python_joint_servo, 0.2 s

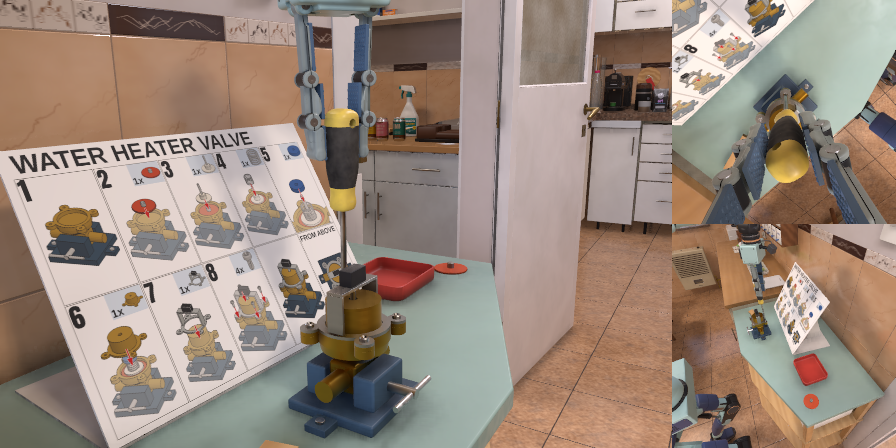R joints -12 21 15 75 -5 85 64, 501 192 1108, 0 0 -100, -61 -79 0, 33. Torso joints 285. Base. Camera 239 718 1157, 44 -87 -23, -90 -44 -3
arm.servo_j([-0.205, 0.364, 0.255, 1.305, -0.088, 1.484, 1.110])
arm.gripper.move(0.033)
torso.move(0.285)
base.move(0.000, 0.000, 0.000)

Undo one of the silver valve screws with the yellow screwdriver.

arm.servo_j([-0.127, 0.376, 0.374, 1.305, -0.138, 1.482, 0.655])
arm.gripper.move(0.023)
